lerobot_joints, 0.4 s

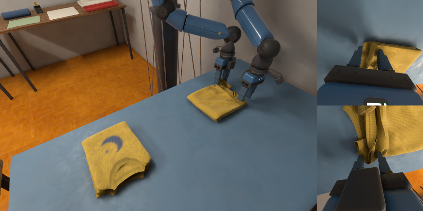R joints -46 6 71 -11 -79 48, 369 26 822, 12 -15 -98, 0 -99 15, 44. L joints -20 23 47 9 -68 -163, 519 25 823, 0 -15 -99, 2 -99 15, 44. Torso joints 838. Base. Camera 836 -588 1362, -63 33 -70, 50 86 -5
{"right_j1.pos": -46.2, "right_j2.pos": 6.4, "right_j3.pos": 71.3, "right_j4.pos": -10.8, "right_j5.pos": -79.4, "right_j6.pos": 48.0, "right_grip.pos": 46, "left_j1.pos": -19.6, "left_j2.pos": 23.3, "left_j3.pos": 47.5, "left_j4.pos": 8.9, "left_j5.pos": -67.9, "left_j6.pos": -162.6, "left_grip.pos": 47, "t1.pos": 837.6, "forward.pos": 0.0, "left.pos": 0.0, "turn_left.pos": 0.0}

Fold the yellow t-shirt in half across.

{"right_j1.pos": -45.2, "right_j2.pos": 4.1, "right_j3.pos": 74.7, "right_j4.pos": -9.9, "right_j5.pos": -78.0, "right_j6.pos": 46.2, "right_grip.pos": 58, "left_j1.pos": -21.2, "left_j2.pos": 23.9, "left_j3.pos": 47.0, "left_j4.pos": 6.4, "left_j5.pos": -68.3, "left_j6.pos": -160.1, "left_grip.pos": 59, "t1.pos": 837.6, "forward.pos": 0.0, "left.pos": 0.2, "turn_left.pos": 0.0}
